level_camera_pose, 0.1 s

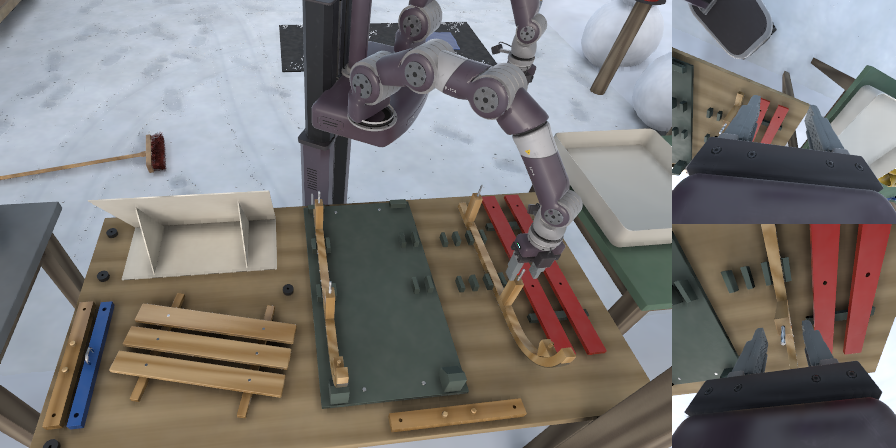R 482 845 618, 0 100 0, 99 0 12, 50. L 532 705 1141, 1 100 0, 94 -1 34, 64. Base. Camera 994, 2 74 67, 100 -3 0
R621711405500600500599500512050 L633676535501600500594499534064 B500500500

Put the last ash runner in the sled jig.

R621712405500600500599500512050
